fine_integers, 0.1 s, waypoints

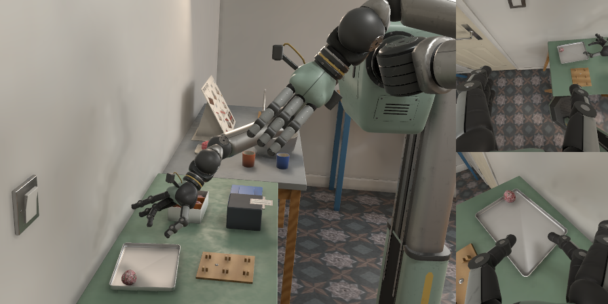R 613 4 87, 54 53 -66, 74 -66 7, 54, tips 0 -37 145, 23 103 129, 0 35 146, -23 102 130. L 379 437 495, 60 -5 -80, -22 -97 -11, 126, tips 0 76 145, 23 -74 147, 0 -74 147, -23 -74 147. Base. Camera 492 1367 754, -4 -95 -31, -100 3 5
61320,444,8731,-23873,-11161,-11282,5392,0,-3656,14492,2303,10258,12913,0,3506,14635,-2303,10175,12977,37942,43734,49516,-29256,3771,-9846,12610,0,7575,14485,2303,-7409,14653,0,-7409,14653,-2303,-7409,14653,0,0,0

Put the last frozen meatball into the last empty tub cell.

62883,5616,8265,-24102,-11243,-10894,5434,0,-3693,14495,2303,10188,12989,0,3487,14637,-2303,10214,12944,37900,43638,49558,-29243,3782,-9871,12610,0,7576,14485,2303,-7410,14652,0,-7410,14652,-2303,-7410,14652,7,34,5
